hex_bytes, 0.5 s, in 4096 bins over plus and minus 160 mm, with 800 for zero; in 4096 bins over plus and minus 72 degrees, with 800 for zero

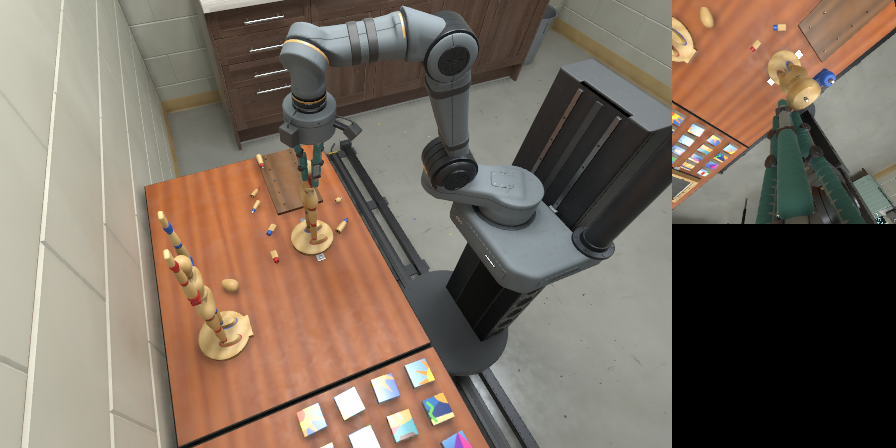R -51 620 611, -2 100 3, -38 -4 92, 19. Base. Camera 920, 0 79 61, 100 0 0

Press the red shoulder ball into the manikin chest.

7FE7FF8387F97FA80AFD2800800800
